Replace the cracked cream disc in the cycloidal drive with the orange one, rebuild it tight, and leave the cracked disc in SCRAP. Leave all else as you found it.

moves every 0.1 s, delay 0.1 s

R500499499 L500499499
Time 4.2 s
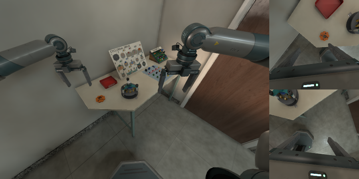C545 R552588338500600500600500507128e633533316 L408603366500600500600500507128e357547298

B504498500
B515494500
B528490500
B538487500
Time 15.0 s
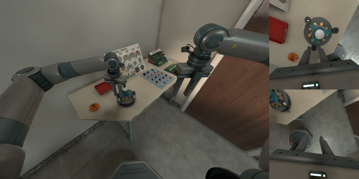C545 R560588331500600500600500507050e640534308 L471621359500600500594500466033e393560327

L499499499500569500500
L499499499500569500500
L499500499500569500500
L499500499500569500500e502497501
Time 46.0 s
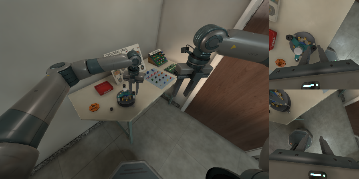C545 R560588331500600500600500507050e640534308 L499622366500600500594500466032e420560336

L499499499500569500500
L499499499500569500500
L500499499500569500500
L499499499500569500500
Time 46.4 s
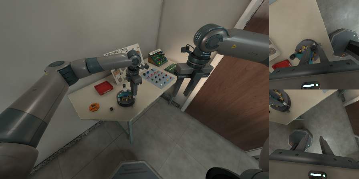C545 R560588331500600500600500507050e640534308 L499621366500600500536500407032e419558336

L499499499500570500500e500496500
L499499499500570499500
L499499499500569499500
L499499499500569500500
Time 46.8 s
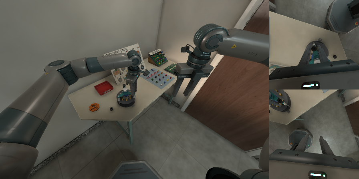C545 R560588331500600500600500507050e640534308 L499621366500600500453500412032e419557336

L499499499501569500500
L499499499501569500500e500498500
L499499499500569500500
L499499499500569500500
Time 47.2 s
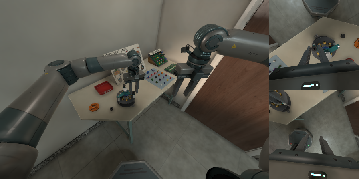C545 R560588331500600500600500507050e640534308 L499621366500600500403500477032e419557336

L500499499500569499500e500499500
L500499499500569499500
L499498499500555500500
L499499499500532500500
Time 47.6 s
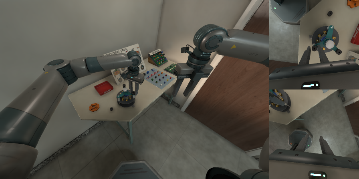C545 R560588331500600500600500507050e640534308 L499622366500600500419500558032e419556336

hold
hold
hold
L499499499500496500468
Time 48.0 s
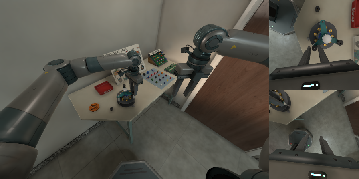C545 R560588331500600500600500507050e640534308 L499622366500600500438500578032e419556336

L499499499500476500500
L500498499500453500500e501501500
L500498499500437500500
L500498499500432500500
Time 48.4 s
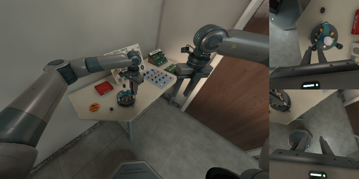C545 R560588331500600500600500507050e640534308 L499622366500600500420500560024e419556336

L500498499500431500500e501502500
L500498499500431500500
L499498499500431500500
L499498499500431500500e500500500
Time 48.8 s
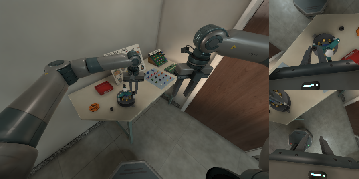C545 R560588331500600500600500507050e640534308 L499622366500600500402500481024e419557336

L499498499500431500500
L500498499500431500500
L500498499500431500500
L500498499500431500500
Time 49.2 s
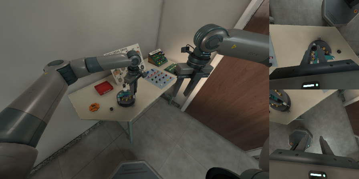C545 R560588331500600500600500507050e640534308 L499621366500600500450500414024e419557336

L500498499500430500500e501501500
L500498499500430500500
L500498499500431500500
L500498499500431500500
